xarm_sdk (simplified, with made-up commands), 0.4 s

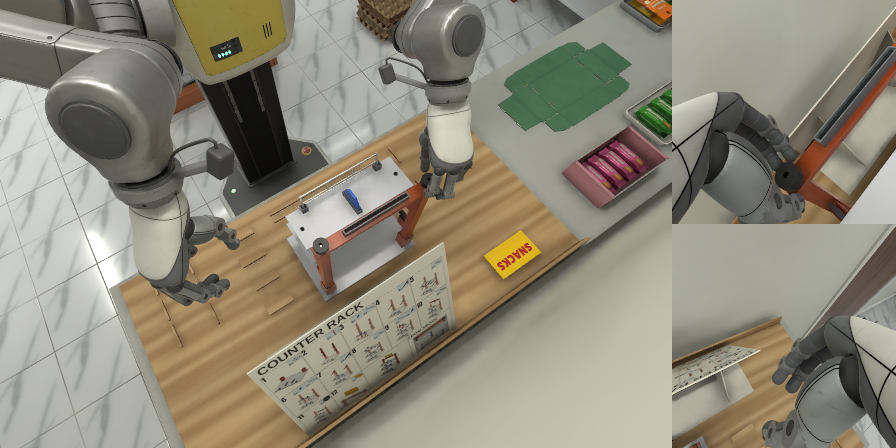R 632 -252 1244, 2 33 -94, 53 -81 -27, 37, tips 14 24 134, 26 77 136, 7 78 135, -11 43 71. L 644 115 1132, -1 0 -100, -94 35 1, 32, tips 15 -27 134, 26 -75 136, 7 -75 136, -11 -44 71. Base. Camera 832 -191 1701, -33 19 -92, 54 84 -2
right.set_servo_cartesian([632.5, -251.8, 1244.3, -164.1, -11.1, 30.2])
right.set_gripper_position(306)
right.move_thumb(14.2, 23.7, 133.9)
right.move_index(25.8, 76.9, 135.6)
right.move_middle(6.7, 77.5, 135.4)
right.move_ring(-10.7, 43.5, 71.2)
left.set_servo_cartesian([643.9, 115.1, 1131.8, 179.3, -0.1, -110.6])
left.set_gripper_position(266)
left.move_thumb(14.6, -26.5, 134.1)
left.move_index(26.1, -75.0, 135.8)
left.move_middle(6.9, -75.3, 135.9)
left.move_ring(-10.7, -43.6, 71.3)
base.move(0.0, 0.0, 0.0)

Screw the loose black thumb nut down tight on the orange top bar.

right.set_servo_cartesian([632.3, -252.4, 1244.1, -164.1, -11.1, 30.2])
right.move_thumb(14.0, 23.7, 133.8)
right.move_index(25.8, 77.0, 135.2)
right.move_middle(6.6, 76.8, 135.1)
right.move_ring(-10.8, 43.0, 70.8)
left.set_servo_cartesian([644.6, 114.1, 1132.6, 179.9, 0.1, -63.5])
left.move_thumb(14.3, -25.9, 134.3)
left.move_ring(-10.7, -43.6, 71.4)
